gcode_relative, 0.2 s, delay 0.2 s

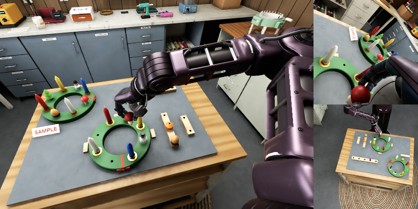R 428 -46 1052, 0 -1 -100, 71 70 0, 25, tips 13 20 104, 21 57 105, 5 58 105, -8 35 47, -18 35 43. Base. Head -20 46. Camera 127 -29 1400, 65 -23 -72, -33 -94 0

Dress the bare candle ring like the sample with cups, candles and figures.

G91 G1 X-16.8 Y31.6 Z-5.3 A0.3 B-0.5 C7.0 S10.2
